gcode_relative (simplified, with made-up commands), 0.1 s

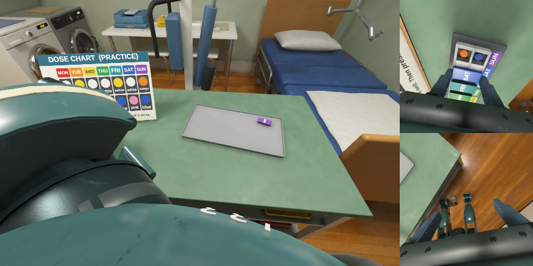R 375 -180 346, 0 0 -100, 0 -100 0, 110. L 57 660 44, -13 17 -98, -80 -60 0, 57. Base. Head 45 47. Camera 86 57 503, 48 48 -73, 71 -71 0

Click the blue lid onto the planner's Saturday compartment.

T2 G91 G1 X0.0 Y0.0 Z0.0 A0.0 B0.0 C0.0 S72.0
